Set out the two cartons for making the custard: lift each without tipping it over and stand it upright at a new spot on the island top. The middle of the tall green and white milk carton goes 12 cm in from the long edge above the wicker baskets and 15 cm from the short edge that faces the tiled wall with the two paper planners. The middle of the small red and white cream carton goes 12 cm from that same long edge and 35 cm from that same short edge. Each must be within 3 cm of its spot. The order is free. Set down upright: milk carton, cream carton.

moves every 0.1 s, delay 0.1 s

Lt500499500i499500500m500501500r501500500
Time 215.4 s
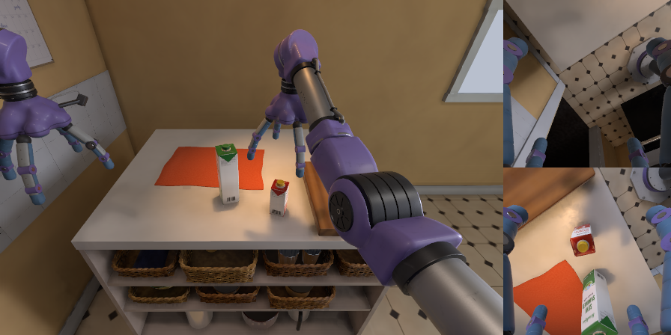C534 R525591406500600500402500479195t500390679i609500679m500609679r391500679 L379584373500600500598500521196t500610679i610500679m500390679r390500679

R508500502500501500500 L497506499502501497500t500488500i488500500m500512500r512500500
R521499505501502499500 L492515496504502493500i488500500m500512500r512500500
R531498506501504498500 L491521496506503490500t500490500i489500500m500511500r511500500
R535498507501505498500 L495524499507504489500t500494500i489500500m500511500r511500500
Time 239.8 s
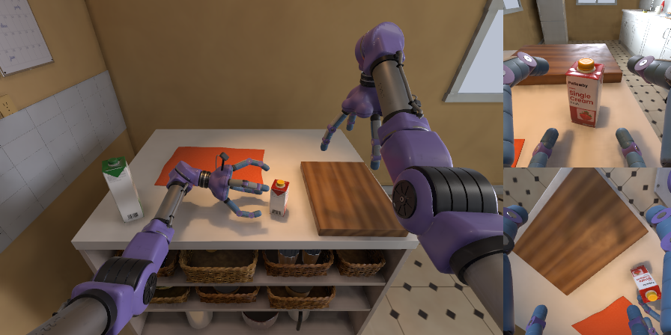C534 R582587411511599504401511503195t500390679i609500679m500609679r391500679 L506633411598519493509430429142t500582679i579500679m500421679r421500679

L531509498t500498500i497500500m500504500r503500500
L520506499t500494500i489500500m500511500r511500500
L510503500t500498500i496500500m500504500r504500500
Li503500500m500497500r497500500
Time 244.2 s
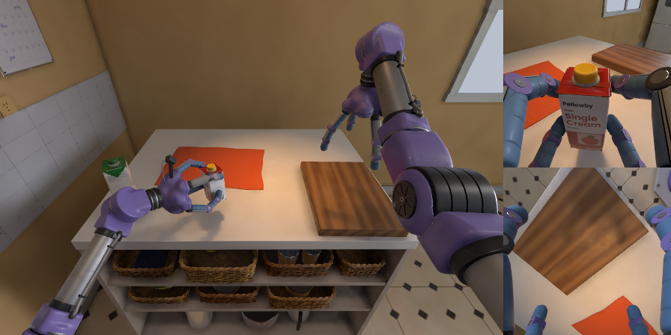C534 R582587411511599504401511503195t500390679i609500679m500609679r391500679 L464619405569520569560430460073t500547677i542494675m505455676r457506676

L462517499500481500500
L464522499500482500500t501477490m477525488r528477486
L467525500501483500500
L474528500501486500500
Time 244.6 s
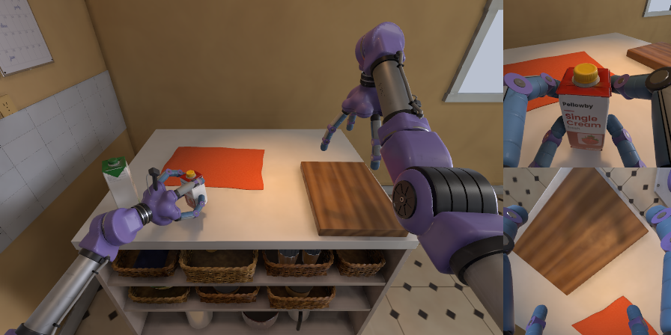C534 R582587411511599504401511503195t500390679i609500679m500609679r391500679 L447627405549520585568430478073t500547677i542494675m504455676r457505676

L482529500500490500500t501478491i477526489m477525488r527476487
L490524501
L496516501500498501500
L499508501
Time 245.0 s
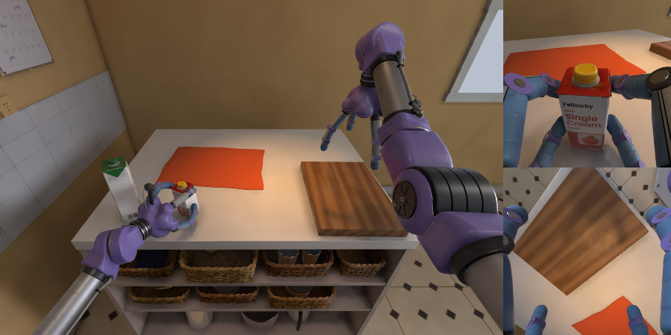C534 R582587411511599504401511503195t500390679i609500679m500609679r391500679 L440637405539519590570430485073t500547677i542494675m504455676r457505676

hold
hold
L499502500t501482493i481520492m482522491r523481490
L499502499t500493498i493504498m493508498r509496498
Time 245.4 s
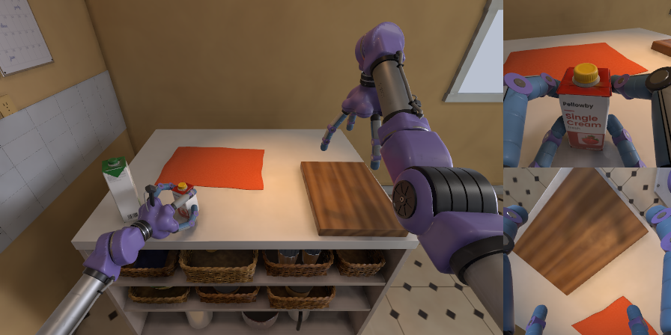C534 R582587411511599504401511503195t500390679i609500679m500609679r391500679 L440638405538520590570430485073t500548677i542494675m504455676r457506676

Lt500501500i501500500m500499500r499500500
Lt500503500i503500500m500497500r497500500
L500501500t500504500i504501500m499495500r495499500
L500499500t500516501i520504502m496481502r479496502
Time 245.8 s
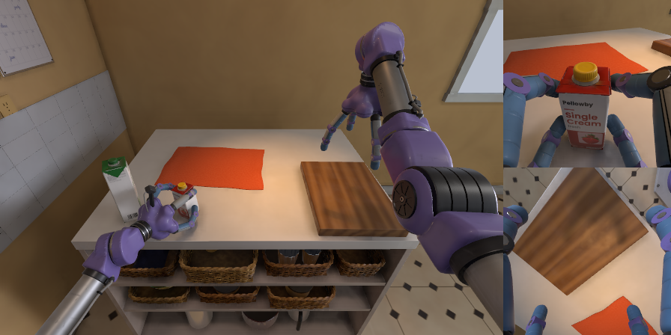C534 R582587411511599504401511503195t500390679i609500679m500609679r391500679 L440639405538520590570431485079t500551677i545493676m506453676r455507676

L500498500t500532501i533506503m495468502r464494502
L500496499t500533499i527505502m497475501r473495501
L498488495498500501500t500513500i515503501m498486500r486497500
L496479491496500502500t500498500
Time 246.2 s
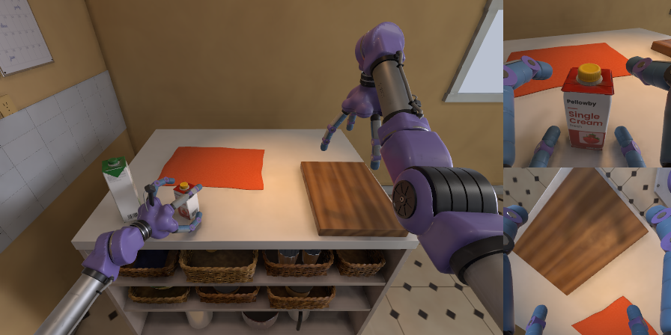C534 R582587411511599504401511503195t500390679i609500679m500609679r391500679 L440637405538520590570430486140t500584678i575499679m501425679r424501678

L495471488493500503500t500493501i502501500
L494465487492500503500
L496461486491500503500
L499457484490500504500
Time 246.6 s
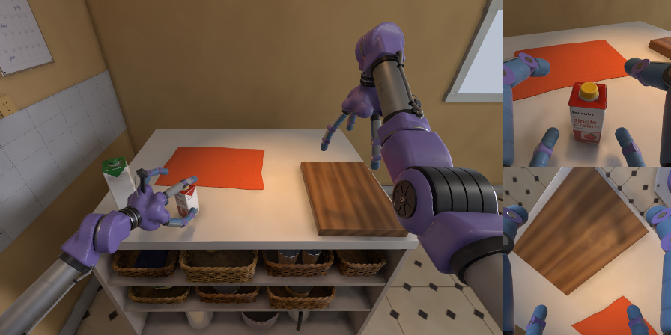C534 R582587411511599504401511503195t500390679i609500679m500609679r391500679 L438624399537531588573432493136t500578679i577500679m500423679r423500678

L503453483490500505500
L506451482490500505500
L508453482490500504500
L507462486492500503500
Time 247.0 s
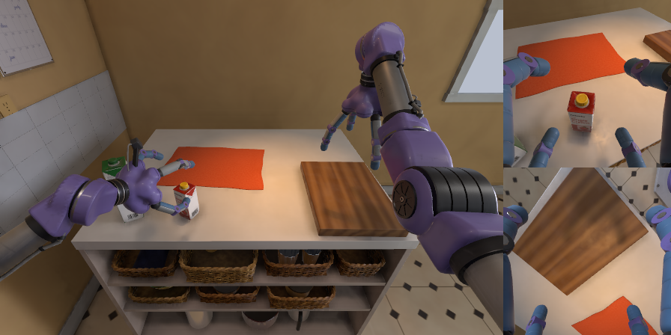C534 R582587411511599504401511503195t500390679i609500679m500609679r391500679 L439604392534546582578437503136t500578679i578500679m500423679r423500678

L506474490494501502500
L503487496
hold
hold
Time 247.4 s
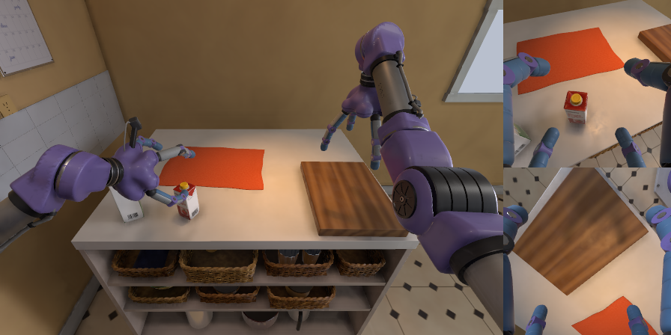C534 R582587411511599504401511503195t500390679i609500679m500609679r391500679 L441595388533552578579439507136t500578679i578500679m500423679r423500678

L501500500
hold
hold
hold
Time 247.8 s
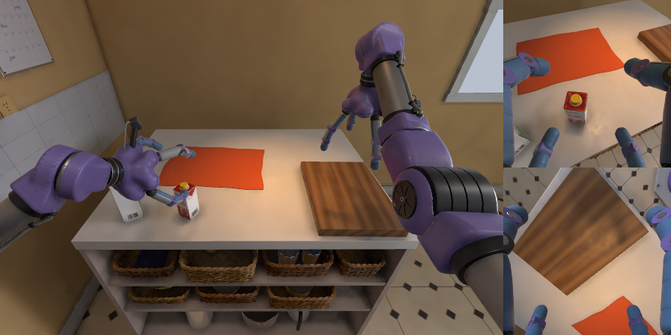C534 R582587411511599504401511503195t500390679i609500679m500609679r391500679 L441595388533552579579439507136t500578679i578500679m500423679r423500678

hold
hold
hold
hold
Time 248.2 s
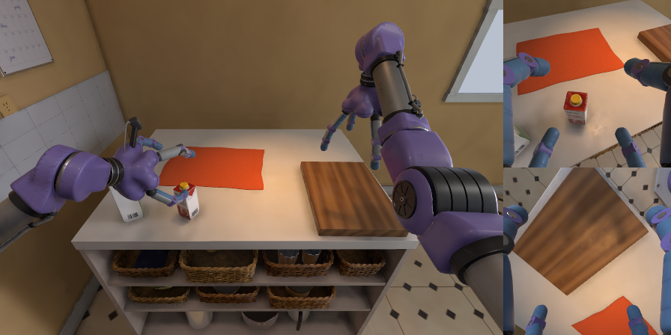C534 R582587411511599504401511503195t500390679i609500679m500609679r391500679 L441595388533552579579439507136t500578679i578500679m500423679r423500678

hold
hold
hold
hold
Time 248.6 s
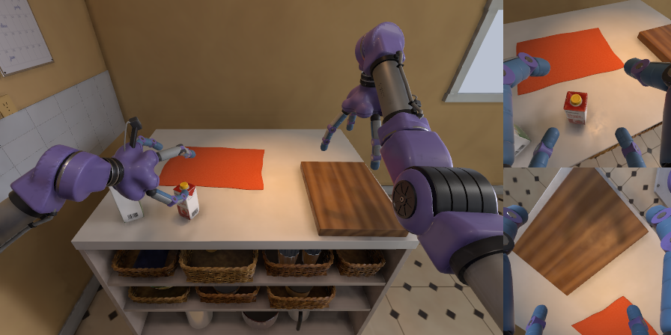C534 R582587411511599504401511503195t500390679i609500679m500609679r391500679 L441595388533552579579439507136t500578679i578500679m500423679r423500678

hold
hold
hold
hold
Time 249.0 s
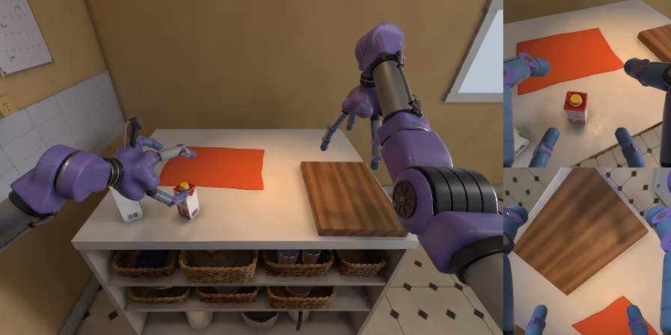C534 R582587411511599504401511503195t500390679i609500679m500609679r391500679 L441595388533552579579439507136t500578679i578500679m500423679r423500678

done
